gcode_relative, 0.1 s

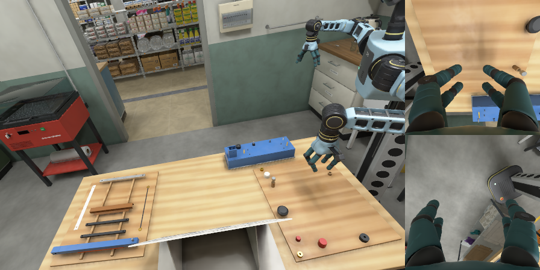R 362 -340 239, 0 0 -100, -87 50 0, 112, tips 19 -66 131, 19 66 131, -19 66 131, -19 -66 131. L 261 521 144, 1 -1 -100, 88 48 0, 36, tips 18 26 131, 19 -26 131, -19 -26 131, -19 26 131. Base. Camera 361 1186 770, 41 -69 -60, -90 -41 -14

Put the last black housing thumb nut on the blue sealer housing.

T2 G91 G1 X-12.4 Y15.4 Z-8.2 A-0.1 B0.0 C5.5 S35.6
